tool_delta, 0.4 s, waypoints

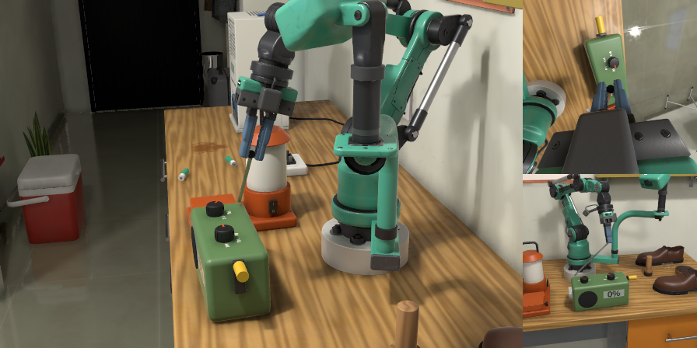R -20 272 850, -26 96 -12, -94 -28 -18, 10. Camera 1366, -1 34 94, 100 3 0

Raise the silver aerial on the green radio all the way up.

R500500501500500500514
